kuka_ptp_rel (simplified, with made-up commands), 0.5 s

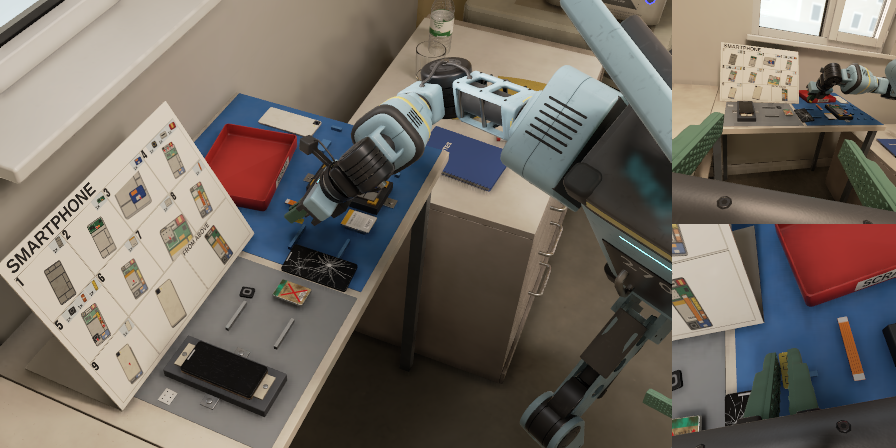R joints -11 66 42 130 -146 93 82, 372 -593 64, 30 -58 -76, -89 -46 -1, 9. L joints 54 29 -2 135 -81 68 -30, 411 107 252, 17 -98 -7, -98 -16 -9, 110. Torso joints 316. Base. Camera 986 256 1081, -45 -54 -71, -76 65 -1

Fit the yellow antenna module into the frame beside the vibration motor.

R: PTP_REL {A1 -11.30, A2 -23.14, A3 18.74, A4 8.32, A5 -0.06, A6 -4.39, A7 -17.27}
R: GRIP(6.9)
L: PTP_REL {A1 0.16, A2 0.03, A3 0.01, A4 0.03, A5 0.02, A6 0.00, A7 0.14}
